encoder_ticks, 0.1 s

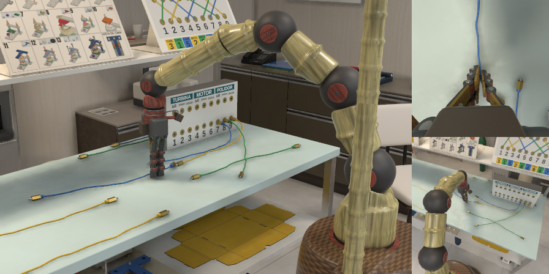R joints -14 22 21 77 0 59 -56, 663 157 842, 0 0 -100, 94 -34 0, 4. Torso joints 26. Base. Camera -499 1280 1467, 62 -73 -30, -76 -65 0
1891,2302,2289,2925,2050,2719,1407,4,26,0,0,2048

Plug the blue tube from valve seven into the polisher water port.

1891,2309,2277,2932,2050,2718,1407,23,26,0,0,2048
